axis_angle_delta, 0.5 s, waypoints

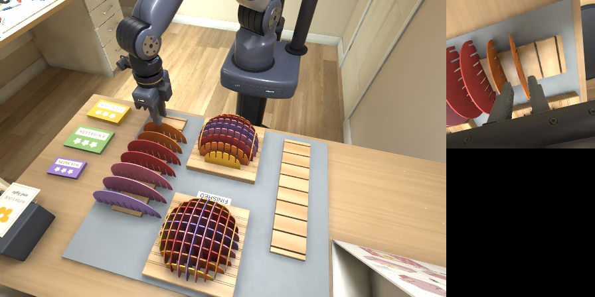R 462 -196 959, 1 0 -100, -100 -1 -1, 24. Base. Camera 879 85 1441, -59 -14 -80, -25 97 2

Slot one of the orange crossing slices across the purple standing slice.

position: 0.0 -0.1 -1.7; gripper: 0.0
base: 0.0 0.0 0.0
